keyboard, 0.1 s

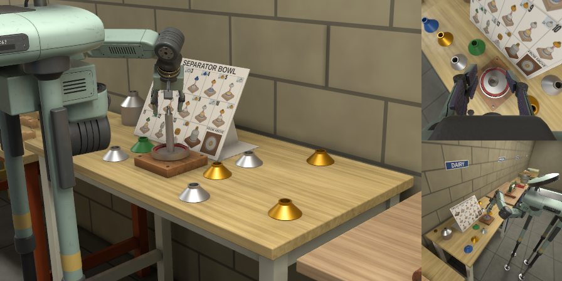R -139 460 1780, -10 82 56, 100 8 6, 58. Base. Camera 645, -1 31 95, 100 3 0

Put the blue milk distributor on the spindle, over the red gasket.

> a17 w13 k2 q1
